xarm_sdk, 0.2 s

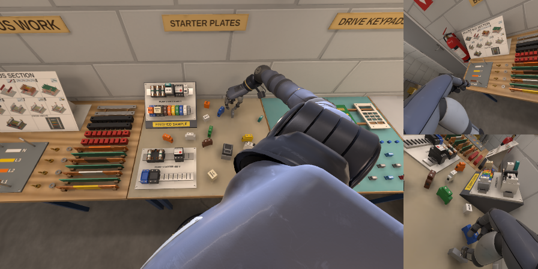R 407 -567 84, 0 0 -100, 68 73 0, 11, tips 15 29 125, 16 65 126, 6 44 74, -10 40 66, -21 39 60. L 494 358 431, 0 0 -100, -100 0 0, 96, tips 15 12 123, 21 -106 124, 4 -106 125, -13 -107 122, -28 -104 102. Base. Head -44 57. Camera 100 -49 728, 39 -37 -84, -69 -72 0
right.set_servo_cartesian([406.8, -566.6, 83.9, 179.8, -0.2, 136.9])
right.set_gripper_position(93)
right.move_thumb(15.2, 28.8, 124.6)
right.move_index(15.6, 64.9, 125.7)
right.move_middle(5.9, 43.6, 74.4)
right.move_ring(-9.8, 40.1, 65.8)
right.move_little(-20.7, 39.1, 59.6)
left.set_servo_cartesian([494.1, 358.3, 431.1, 179.9, -0.1, -89.9])
left.set_gripper_position(850)
left.move_thumb(15.0, 12.0, 123.1)
left.move_index(21.1, -105.6, 124.2)
left.move_middle(4.0, -106.2, 125.3)
left.move_ring(-12.6, -106.9, 121.5)
left.move_little(-28.1, -104.4, 102.2)
base.move(0.0, 0.0, 0.0)
head.move(-44.0, 57.5)

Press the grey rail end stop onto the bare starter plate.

right.set_servo_cartesian([405.7, -586.5, 64.8, 180.0, -0.1, 133.4])
right.move_thumb(15.3, 28.9, 124.5)
right.move_index(15.5, 65.3, 125.7)
right.move_middle(5.7, 43.6, 74.3)
right.move_ring(-9.8, 39.8, 66.2)
right.move_little(-20.7, 39.4, 59.5)
left.set_servo_cartesian([494.4, 358.5, 430.8, 179.9, -0.1, -89.9])
